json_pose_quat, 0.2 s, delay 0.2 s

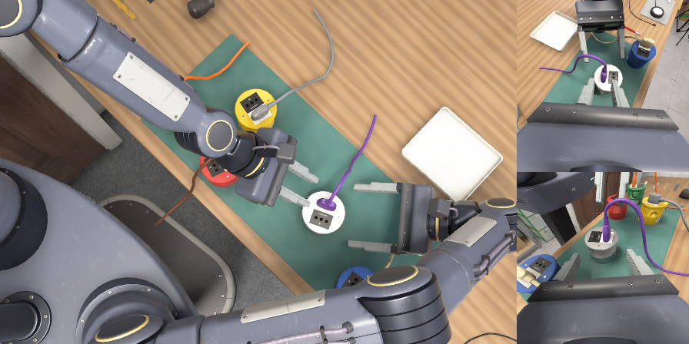R 439 -323 62, -46 78 -42, 86 50 0, 87. L 409 -225 119, 22 -68 -70, -95 -30 0, 30. Camera 239 -263 1034, 16 12 -98, 61 -79 0
{"right": {"position": [0.439, -0.323, 0.062], "rotation": [0.466, -0.421, -0.731, -0.268], "gripper": 0.087}, "left": {"position": [0.409, -0.225, 0.119], "rotation": [0.230, 0.743, -0.544, 0.314], "gripper": 0.030}}

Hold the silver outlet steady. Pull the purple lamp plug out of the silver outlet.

{"right": {"position": [0.416, -0.291, 0.043]}, "left": {"position": [0.414, -0.249, 0.095]}}
